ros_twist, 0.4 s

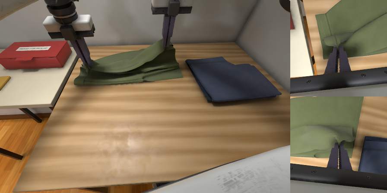R 612 -245 903, 8 -2 -100, -21 -98 1, 4. L 622 84 863, 10 -2 -99, -17 -99 0, 6. Base. Head -16 50. Camera 144 -21 1160, 62 -18 -77, -27 -96 0

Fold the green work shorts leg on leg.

right_twist: {linear: {x: 0.077, y: -0.016, z: -0.070}, angular: {x: -0.01, y: -0.13, z: 0.00}}
right_gripper: {position: 0.000}
left_twist: {linear: {x: 0.041, y: -0.008, z: -0.036}, angular: {x: -0.01, y: -0.07, z: 0.02}}
left_gripper: {position: 0.007}
cmd_vel: {linear: {x: 0.000, y: 0.000}, angular: {z: 0.000}}
head: {pan: 0.00, tilt: 0.00}
